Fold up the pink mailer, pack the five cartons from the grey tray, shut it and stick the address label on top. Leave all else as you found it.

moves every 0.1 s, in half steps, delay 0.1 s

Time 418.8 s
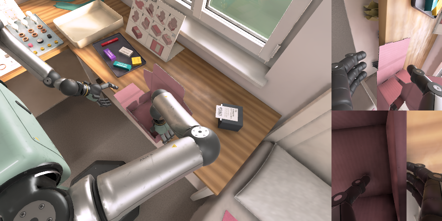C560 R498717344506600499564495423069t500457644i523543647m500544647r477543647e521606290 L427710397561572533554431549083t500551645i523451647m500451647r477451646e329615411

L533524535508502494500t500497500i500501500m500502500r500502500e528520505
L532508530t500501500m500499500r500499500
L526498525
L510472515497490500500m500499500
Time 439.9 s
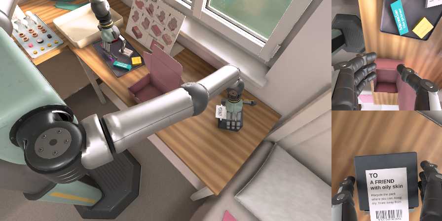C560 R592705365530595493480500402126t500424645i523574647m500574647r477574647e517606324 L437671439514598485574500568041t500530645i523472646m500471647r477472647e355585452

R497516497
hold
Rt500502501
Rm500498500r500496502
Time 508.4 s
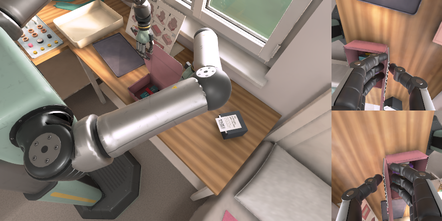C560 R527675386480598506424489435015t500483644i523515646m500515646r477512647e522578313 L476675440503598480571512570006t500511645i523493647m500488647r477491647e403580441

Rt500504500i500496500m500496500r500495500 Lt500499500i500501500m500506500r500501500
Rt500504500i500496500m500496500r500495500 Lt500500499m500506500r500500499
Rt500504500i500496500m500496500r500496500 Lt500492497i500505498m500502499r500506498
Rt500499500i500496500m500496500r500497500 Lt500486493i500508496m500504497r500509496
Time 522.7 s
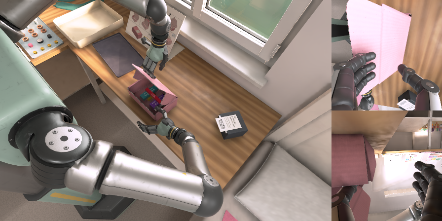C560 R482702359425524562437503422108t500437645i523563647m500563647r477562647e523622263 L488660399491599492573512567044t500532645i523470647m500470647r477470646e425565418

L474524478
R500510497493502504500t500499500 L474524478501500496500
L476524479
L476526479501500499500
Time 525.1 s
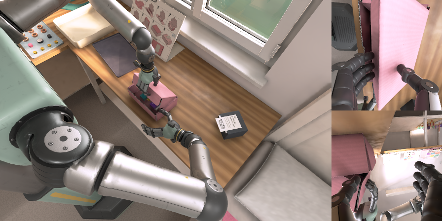C560 R488698354423524559438497422109t500436645i523563647m500563647r477563647e523617258 L482684393504600503574495568044t500530644i523467647m500468646r477469647e424577424

R557458438 L493516496511498488500m500503500
R548462447 L490526493517498483500t500498500i500502500m500502500r500502500
R526478470 L487528490519498480500t500499500
L486528492519498480500i500501500m500501500r500501500
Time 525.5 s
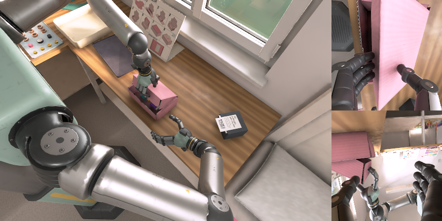C560 R500691341424524560438496422110t500435645i523563647m500563647r477563647e522609249 L481686392509599509573488568044t500530645i523468647m500468647r477469647e424578424

L486528492519498480500t500501500
L486528492517498483500
L487524490511500488500t500498500r500503500
L486516489504500496500t500495499i500502499m500503499
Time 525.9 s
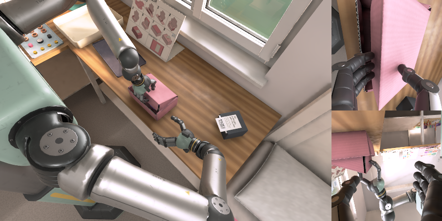C560 R502689339423524559438496422110t500435645i523563647m500563647r477563647e522609249 L479692390524594524568466565047t500532645i523468647m500468647r477468647e427581421

L481508488492500509500t500493498r500504499
L483506486482500519500
L486508489476500525500t500493499i500502500r500503499
L489512492474500527500e490510513
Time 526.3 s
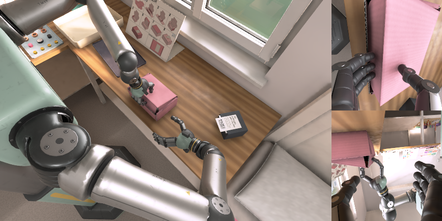C560 R502689339423524559438496422110t500435645i523563647m500563647r477563647e522609249 L476694387520596520570472566044t500531644i523469646m500470646r477470646e427582422

L491514495474500527500i500502500m500502500r500502500
L494512497478500523500t500496499i500502500m500503500r500502500
Lt500503501i500500501m500499501r500498501
Lt500504501
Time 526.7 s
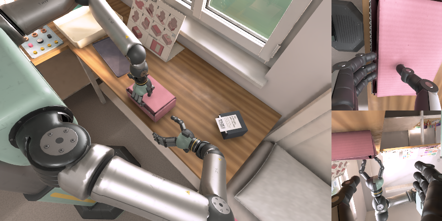C560 R502689339423524559438496422110t500435645i523563647m500563647r477563647e522609249 L474697385503600504572495569040t500528644i523471646m500471646r477472646e425585424

L497498500t500505501
Lt500505501m500499500r500499500
hold
Lt500501500
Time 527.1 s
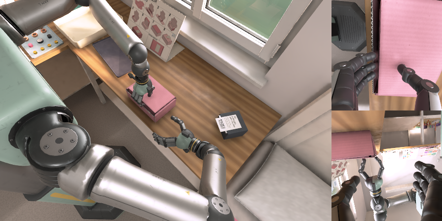C560 R502689339423524559438496422110t500435645i523563647m500563647r477563647e522609249 L474697385500600501572499569043t500531645i523470647m500470647r477470647e425585424

hold
Lt500499500
R497496503503500497500 L497502500
R499496504506500494500 L497504500
hold
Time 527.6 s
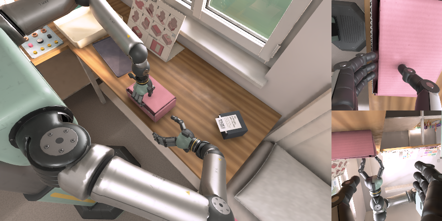C560 R502689339424524560438498421110t500435645i523563647m500563647r477563647e522609249 L474697385500600501572499569045t500532645i523470647m500470647r477470647e425585424

R497498500
hold
hold
L497502500
L497504500
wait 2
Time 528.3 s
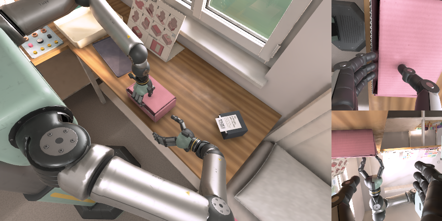C560 R502689339424524560438500421110t500435645i523563647m500563647r477563647e522608249 L474698385500600501572499569044t500532645i523470647m500470647r477470647e425586424

L497502500
L496504499
hold
L497502500
L497502500
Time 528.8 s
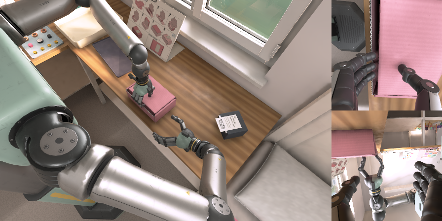C560 R502689339424524560438500422110t500435645i523563647m500563647r477563647e522608249 L474698385500600501572499569044t500532645i523470647m500470647r477470647e426586424

hold
hold
R525460480497504494500t500502501i500499500m500499500r500498500 L492454511499500499500t500501501i500498500m500499500r500499500
R552426461494510486500t500506501i500496500m500496500r500495500 L485412527498500496500t500505501i500495500m500495500r500495500
R560438469487524471500t500509500i500492500m500492500r500492500 L470412563496502490500t500509500i500491500m500492500r500492500
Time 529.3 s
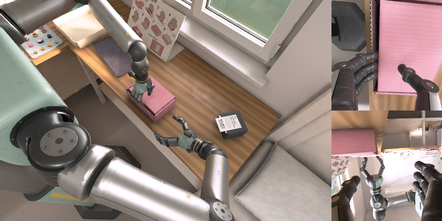C560 R506684337426527561436500423108t500436645i523562647m500562647r477562647e522606246 L474692387501600501572499569045t500532645i523469647m500469647r477470647e424584425

R552474492478534459500t500511500i500490500m500490500r500490500 L454444591494502486500t500511500i500489500m500489500r500489500
R550496509474538452500i500489500m500489500r500489500 L450462610493500485500t500512500i500489500m500488500r500488500e381472575
R550508517472540451500t500506500i500489500m500489500r500489500 L449468614493500485500t500512500i500489500m500488500r500488500
R550514517473542450500t500505500i500489500m500489500r500489500 L450470613495502485500t500512500i500488500m500488500r500488500
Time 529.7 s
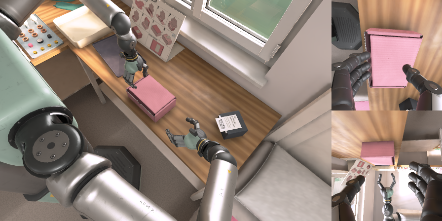C560 R519679335456556570421511440087t500446645i523551647m500551647r477550647e514597230 L465680406511599496572494569069t500543646i523458647m500457647r477457647e403574440

R548514516473542450500t500506500i500489500m500489500r500488500 L451470609495502485500t500513499i500488499m500489499r500489499
R548514516473542450500t500508500i500488500m500488500r500488500 L453470601494502486500t500511499i500490499m500490499r500490499
R546514519472542448500t500509500i500488500m500488500r500488500 L457472594494502486500
R544516520472542451500t500509500i500488500m500488500r500488500 L463480579497500489500m500496500r500496500e422500509
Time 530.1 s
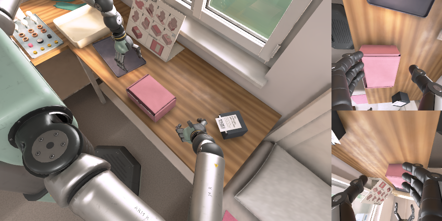C560 R531683339502578563413533462067t500452645i523537647m500537647r477537647e511596227 L455674429523597492573489568095t500557645i523444647m500444646r477444646e375573449

R547516520472542451500t500509500i500488500m500488500r500488500 L473486560497500492500
R548520519471542450500t500510500i500495500m500494500r500495500e566506613 L485492533498500496500
R546520519473540450500t500511500i500495500m500495500r500495500e565506649
R541516520476536455500t500512500e559512664
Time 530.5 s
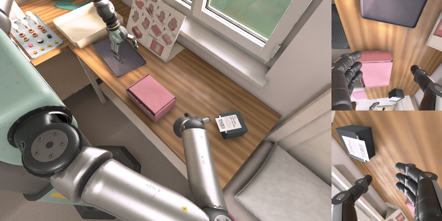C560 R541687342542580542419554478047t500461645i523526647m500526647r477526647e521597242 L450672439528596489572487568100t500559645i523443646m500442646r477442646e361574451

R537514516479532461500t500505500i500499500r500499500
R526510516484526468500t500505498i500496499m500496499r500496499e520528664
R512504511491514480500t500503500i500499500m500499500r500499500
R503498503496506493500t500505500
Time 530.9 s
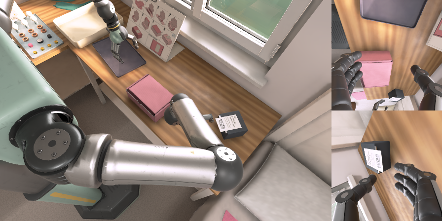C560 R550690345571568519433573485035t500470645i523524647m500523647r477523647e529601274 L451672439527596490572487568100t500559645i523443646m500442646r477442646e361574451

Rt500506499i500498500m500498500r500498500
R498502496t500501500i500501500m500501500r500501500
Rt500501500i500501500m500501500r500501500
Ri500501500
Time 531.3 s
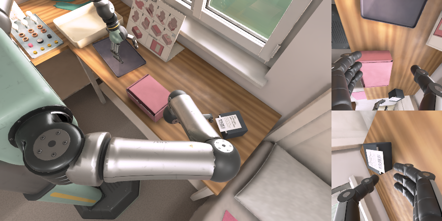C560 R550690346573566516435575486029t500475645i523523647m500522647r477522646e529602279 L450671439528596490572486568100t500559645i523443646m500442646r477442646e361574451

R499502501 L501500501
hold
L500498497
hold
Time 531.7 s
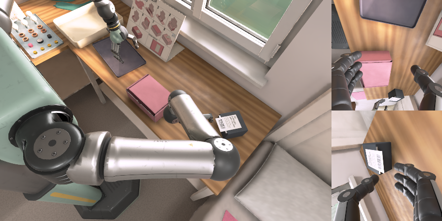C560 R550690346573567515435575486030t500475645i523523647m500523647r477523647e529602280 L451672440527596490572487568100t500559645i523443646m500442646r477442646e362574451

R499498499
hold
R520520502
R551550507
R565556507
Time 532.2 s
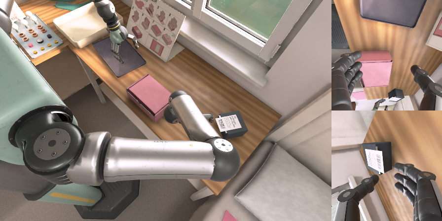C560 R552692346573567515435575486030t500475645i523523647m500523647r477523647e529602279 L451672439528596490572487568100t500559645i523443646m500442646r477442646e362574451

R561542509
R550524509e500494511
R541512509e502492513
R527502507e503492508
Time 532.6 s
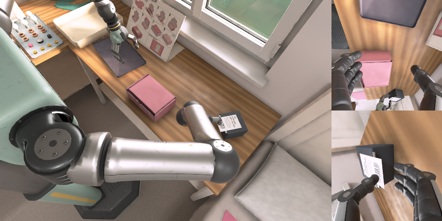C560 R565702348573567515435575486030t500475645i523523647m500523647r477523647e529603279 L451672439527596490572487568100t500559645i523443646m500442646r477442646e362574451

hold
hold
hold
hold
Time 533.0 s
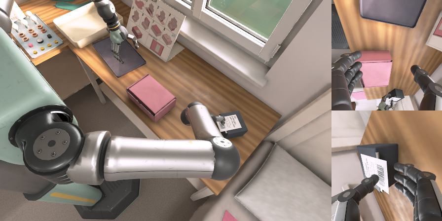C560 R569702349573567515435575486030t500475645i523523647m500523647r477523647e529602280 L451672439527596490572487568100t500559645i523443646m500442646r477442646e362574451

hold
hold
R499496499
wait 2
Ri500499500m500499500r500499500
Rt500504500i500495500m500495500r500496500
Rt500505500r500495500
Ri500495500m500495500r500495500
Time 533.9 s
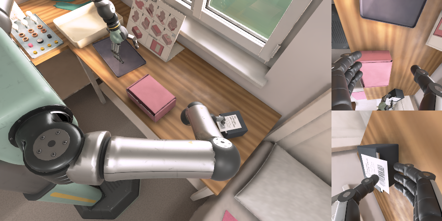C560 R569702349573567515435575486028t500476645i523522647m500522647r477522647e529602280 L451672439527596490572487568100t500559645i523443646m500442646r477442646e362574451

Rt500505500i500495500m500494500r500495500
Rt500505500i500495500m500494500r500495500
Ri500495500m500494500r500495500
Rt500505500i500494500m500494500r500495500
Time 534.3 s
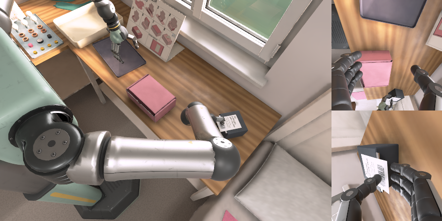C560 R569702349573567515435575486018t500481645i523517647m500516647r477517647e529602280 L451672439527596490572487568100t500559645i523443646m500442646r477442646e362574451

Rt500505500i500494500m500494500r500495500
Ri500494500m500494500r500495500
Rt500505500i500494500m500494500r500495500
Rt500499500i500495500r500495500
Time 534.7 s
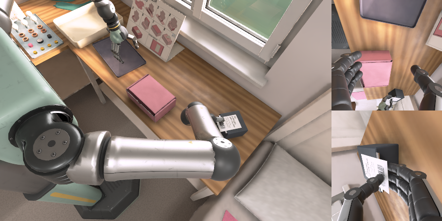C560 R569702349573567515435575486005t500486645i523509647m500508647r477510647e529602280 L451672439527596490572487568100t500559645i523443646m500442646r477442646e362574451

Rt500501499i500499499m500499499r500500499
Rt500504498i500499499m500498498r500499499
Rt500508497i500498498m500497498r500499499
Rt500508497m500496498r500498499
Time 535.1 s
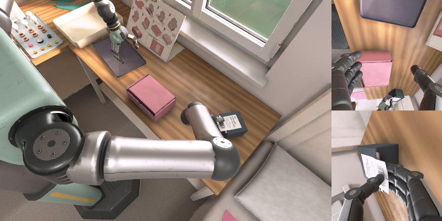C560 R569702349573567515435575486002t500486645i523505646m500506647r477507646e529602280 L451672439527596490572487568100t500559645i523443646m500442646r477442646e362574451

R497498497t500508497i500498499r500498499 L499498499
Rm500495498r500498499
Rt500506498i500499500
Rm500494498
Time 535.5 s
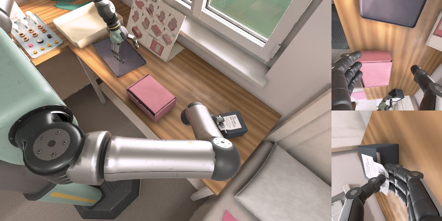C560 R569702349573566515435575486000t500489644i523504645m500506647r477505645e529601280 L451672439527596490572487568100t500559645i523443646m500442646r477442646e362574451

R494494497i500499500
R490486496
R483478495m500494497r500499500
R477472495t500506498i500499500
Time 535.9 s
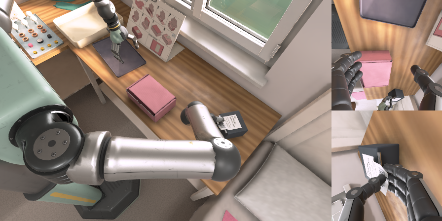C560 R569701349573566515435575486000t500490644i523503645m500505647r477505645e529601279 L451672440527596490572487568100t500559645i523443646m500442646r477442646e362574451

R470448494
R466420492m500494498r500499500
R453416502500496500500m500493497
R442430520499492501500i500499500e501476525
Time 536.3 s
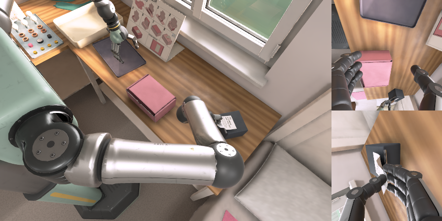C560 R562690348573567516435575486000t500491643i523502645m500505647r477504645e529598275 L451671439527596490572487568100t500559645i523443646m500442646r477442646e362574451

R429452537497488503500r500499500
R419474547497486503500e499486574
R409486551497484503500m500492497e494472596
R406488551497484503500e487454612
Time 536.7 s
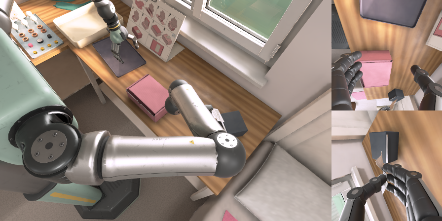C560 R548680354570568522435573479000t500491644i523501645m500505647r477503645e529594283 L451672439527596490572487568100t500559645i523443646m500442646r477442646e362574451

R406488551497482503500e476438618
R408490550499482504500e464436618
R409492549497484506500e451436614
R411488550497484506500e443442609
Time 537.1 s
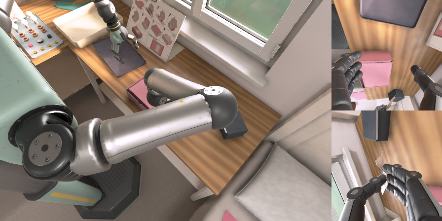C560 R528678366565570530437571469000t500491644i523501645m500505647r477503645e525582307 L451672439527596490572487568100t500559645i523443646m500442646r477442646e362574451

R410490547496482504500e444458590
R408490550497482506500e441466582
R409490549499482504500e443474570
R409488549499482504500e436470566
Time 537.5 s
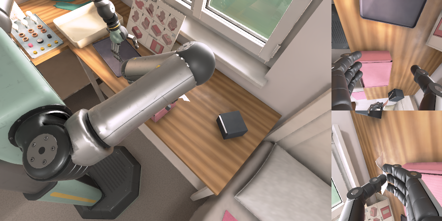C560 R508676377558573536439568460000t500491644i523501645m500505647r477503645e512572329 L451672440527596490572487568100t500559645i523443646m500442646r477442646e362574451

R409490549499482504500e435470559
R411490550499482504500
R423504540499484504500
R440520531499488504500
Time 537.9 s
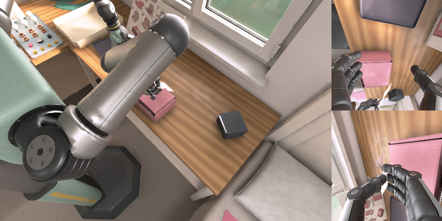C560 R491675387552575542443567452000t500491644i523501645m500505647r477503645e498566342 L451672440527596490572487568100t500559645i523443646m500442646r477442646e362574451

R466532518500492503500
R487536505
R497528497
R500512497500500500500t500504499m500491496
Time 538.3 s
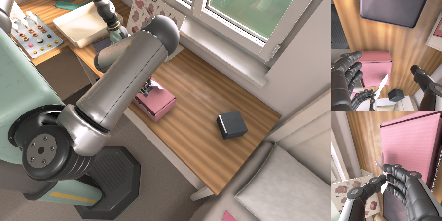C560 R480681394547576545445565447000t500491644i523501645m500505647r477503645e494572348 L451672440528596490572487568100t500559645i523443646m500442646r477442646e362574451

hold
hold
hold
hold
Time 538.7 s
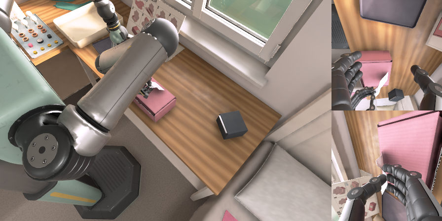C560 R480682394547576545445565447000t500491644i523501645m500505647r477503645e494574348 L451672440528596490572487568100t500559645i523443646m500442646r477442646e362574451

hold
R501498496
hold
hold
R498510496 L539508482506498506500
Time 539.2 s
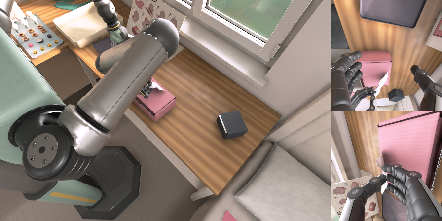C560 R480682393547576545445565447000t500491644i523501645m500505647r477503645e494574348 L451672440528596490572487568100t500559645i523443646m500442646r477442646e362574451

R496522493 L579520467513498510500
R494530489501500499500 L598524461517498514500
R491532486503500497500 L598524461516496515500e648498459
R486530483503500497500 L595522461514496514500e643502446
